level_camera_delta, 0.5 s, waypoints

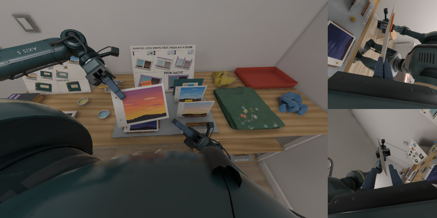R 50 359 231, -77 -54 35, -16 69 70, 36. L -147 261 280, 63 62 -48, 16 -70 -70, 2. Base. Head 22 50. Camera 537, 0 77 64, 100 0 0

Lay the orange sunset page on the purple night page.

R460469522 L499500500500500500499 B500500500 E500500
